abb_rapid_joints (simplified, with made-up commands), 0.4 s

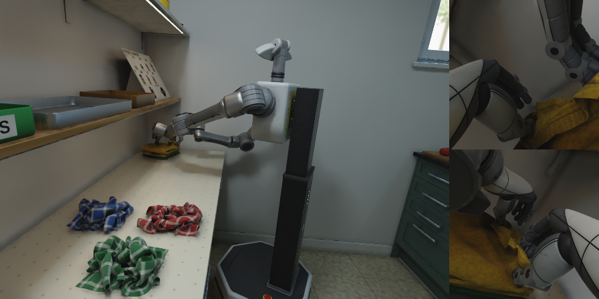R joints 31 15 -38 90 -17 -64 64, 747 -99 887, 42 6 -91, 90 -16 40, 26, tips 15 30 134, 25 71 135, 6 72 135, -11 72 131. L joints 66 13 -73 44 49 -4 12, 879 -74 888, 47 -27 -84, -52 68 -51, 26, tips 15 -30 134, 25 -72 136, 7 -72 135, -11 -72 132. Torso joints 751. Base. Camera -281 1248 1313, 42 -87 -26, -89 -45 7
T_ROB_R: MoveAbsJ [31.1,15.5,-38.1,90.5,-16.8,-64.2,64.3], v10, fine, tool0;
T_ROB_R: g_MoveTo 25.8;
T_ROB_R: Set_thumb [15.1,29.5,134.2];
T_ROB_R: Set_index [24.6,71.5,135.1];
T_ROB_R: Set_middle [6.4,71.6,135.2];
T_ROB_R: Set_ring [-11.3,72.3,131.4];
T_ROB_L: MoveAbsJ [65.8,12.8,-73.2,44.1,49.1,-4.1,12.3], v10, fine, tool0;
T_ROB_L: g_MoveTo 25.8;
T_ROB_L: Set_thumb [15.1,-29.8,134.1];
T_ROB_L: Set_index [24.6,-71.9,135.7];
T_ROB_L: Set_middle [6.7,-71.8,135.5];
T_ROB_L: Set_ring [-11.5,-72.4,131.6];
Set_torso [750.7];
Set_base [0.0,0.0,0.0];

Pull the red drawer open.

T_ROB_R: MoveAbsJ [32.9,17.2,-37.8,94.5,-12.8,-68.2,61.7], v80, fine, tool0;
T_ROB_R: g_MoveTo 25.7;
T_ROB_R: Set_thumb [15.2,29.1,134.2];
T_ROB_R: Set_index [24.6,71.4,135.1];
T_ROB_R: Set_middle [6.5,72.1,135.2];
T_ROB_R: Set_ring [-11.2,71.7,131.2];
T_ROB_L: MoveAbsJ [61.5,14.1,-63.5,49.5,41.2,-2.6,10.0], v100, fine, tool0;
T_ROB_L: g_MoveTo 26.0;
T_ROB_L: Set_thumb [15.1,-29.1,133.9];
T_ROB_L: Set_index [24.6,-72.3,135.6];
T_ROB_L: Set_middle [6.5,-72.0,135.7];
T_ROB_L: Set_ring [-11.4,-71.8,131.7];
Set_torso [749.2];
